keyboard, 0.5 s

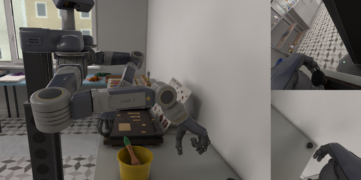R 192 373 612, 1 100 0, 98 -1 21, 53, tips 15 13 124, 23 81 125, 6 80 125, -10 40 66, -22 39 60. L -134 467 927, 0 100 0, 67 0 74, 36, tips 15 -21 124, 24 -71 126, 6 -72 125, -10 -43 56, -22 -42 51. Base. Camera 555, 1 26 96, 100 -2 0

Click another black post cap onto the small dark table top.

L> f8 x15
